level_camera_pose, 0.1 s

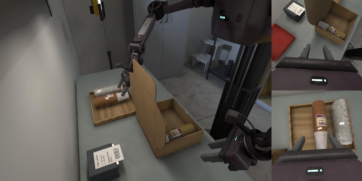R -126 539 801, -51 85 -14, -31 -3 95, 84. L 198 433 282, -45 79 42, 68 0 73, 45. Base. Camera 647, -4 56 82, 100 6 0
R468635450449585486469497595084 L550608320455579542568500573045 B500500500

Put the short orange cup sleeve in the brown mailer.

R461636452449585488470495595084
